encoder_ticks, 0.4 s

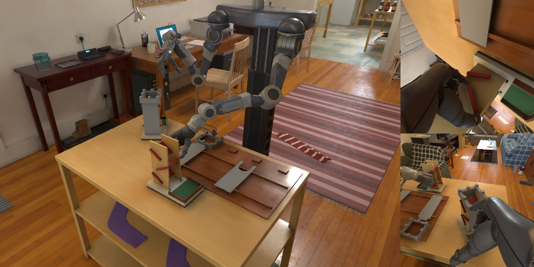R joints 81 27 -23 117 72 -115 7, 339 -333 302, 5 58 -82, 100 -9 0, 72, tips 15 -12 123, 16 106 123, 6 44 74, -10 40 66, -22 39 60. L joints 4 54 -58 44 30 -33 -83, 737 41 122, 85 29 -43, -5 87 49, 46, tips 13 -2 124, 15 -81 126, 6 -45 63, -10 -43 56, -22 -42 51. Torso joints 630. Base. Camera 1499 760 839, -69 -53 -50, -61 79 0
2967,2359,1791,3383,2871,736,2126,72,15,-12,123,16,106,123,6,44,74,-10,40,66,-22,39,60,2099,2659,1391,2547,2395,1669,1107,46,13,-2,124,15,-81,126,6,-45,63,-10,-43,56,-22,-42,51,630,0,0,2048

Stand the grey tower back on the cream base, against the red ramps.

2968,2358,1792,3384,2872,737,2126,72,15,-12,122,16,106,123,6,44,74,-10,40,66,-22,39,60,2103,2655,1391,2558,2389,1664,1111,54,15,0,124,15,-92,125,6,-45,70,-10,-41,61,-21,-39,56,630,0,0,2048
